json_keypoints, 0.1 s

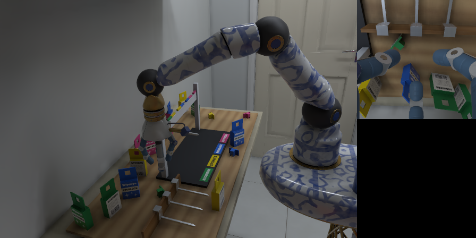R 504 273 190, 0 -1 -100, 48 88 -1, 44, tips 0 -30 147, 26 15 147, -26 15 147. Base. Camera 147 926 673, 36 -83 -42, -93 -37 -7
{"arm": {"points": [503.7, 274.2, 309.8, 488.9, 245.0, 190.0, 519.7, 301.1, 189.6], "thumb": [0.0, -30.0, 146.6], "index": [26.0, 15.3, 146.8], "middle": [-26.1, 14.6, 146.9]}, "base": [0.0, 0.0, 0.000]}

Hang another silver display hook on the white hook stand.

{"arm": {"points": [498.1, 309.1, 266.9, 482.9, 281.2, 146.9, 514.0, 336.9, 147.0], "index": [26.2, 15.3, 146.8], "middle": [-26.2, 14.6, 146.8]}, "base": [0.1, 0.1, 0.000]}
